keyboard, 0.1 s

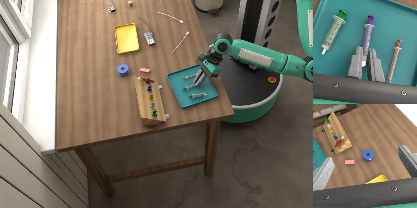R -231 786 1098, -19 63 -76, -98 -4 21, 110. L 76 1096 860, -51 82 -27, -46 0 89, 9. Camera 1117, -8 82 57, 100 10 0

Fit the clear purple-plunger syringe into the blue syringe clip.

L> a2 r10 e1 j1 x3
